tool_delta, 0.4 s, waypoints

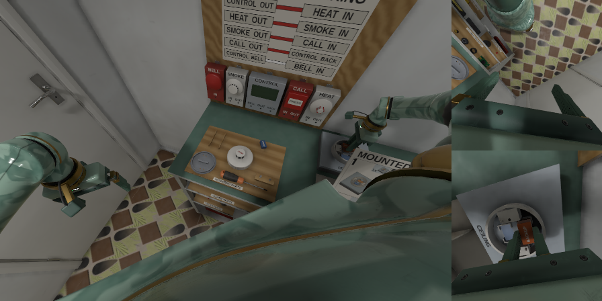R 543 602 412, -5 100 -5, 35 7 94, 25. L -341 461 149, 0 100 0, -92 0 -39, 110. Base. Camera 1512, 0 84 54, 100 0 0

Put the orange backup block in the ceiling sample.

R502498502494497500475 L500500500 B500500500
